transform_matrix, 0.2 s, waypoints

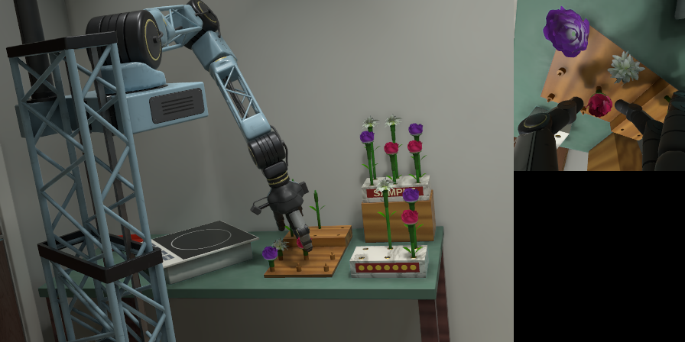R 495 -33 72, 24 -10 -97, 50 86 4, 55, tips 0 -40 176, 30 122 159, 0 38 178, -30 124 158. Camera -715 -1321 666, 63 75 -21, 74 -66 -13
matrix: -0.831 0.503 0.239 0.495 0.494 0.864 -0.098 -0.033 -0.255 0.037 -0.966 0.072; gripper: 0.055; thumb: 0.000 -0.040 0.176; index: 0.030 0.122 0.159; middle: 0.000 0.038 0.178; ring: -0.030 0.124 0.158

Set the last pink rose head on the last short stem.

matrix: -0.831 0.502 0.240 0.495 0.494 0.864 -0.098 -0.033 -0.256 0.037 -0.966 0.072; gripper: 0.046; thumb: 0.000 -0.035 0.176; index: 0.030 0.125 0.157; middle: 0.000 0.032 0.178; ring: -0.030 0.125 0.157
